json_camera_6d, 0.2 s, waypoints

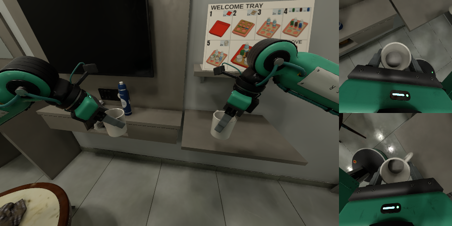R 180 31 385, -21 75 63, 57 -43 70, 70. L -185 21 393, 47 44 76, 66 40 -64, 70. Base. Head 0 32. Camera 1185, 0 -85 -53
{"right": {"position": [0.180, 0.031, 0.385], "rotation": [-0.796, -0.502, 0.338, 0.569, -0.430, 0.701], "gripper": 0.070}, "left": {"position": [-0.185, 0.021, 0.393], "rotation": [0.584, -0.805, 0.103, 0.660, 0.397, -0.638], "gripper": 0.070}, "base": [0.000, 0.000, 0.000], "head": [-0.001, 0.551]}

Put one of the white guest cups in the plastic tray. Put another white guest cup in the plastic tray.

{"right": {"position": [0.178, 0.030, 0.384], "rotation": [-0.796, -0.503, 0.337, 0.570, -0.431, 0.700], "gripper": 0.060}, "left": {"position": [-0.187, 0.021, 0.391], "rotation": [0.584, -0.805, 0.102, 0.660, 0.398, -0.637], "gripper": 0.060}, "base": [-0.027, 0.045, 0.106], "head": [0.000, 0.551]}
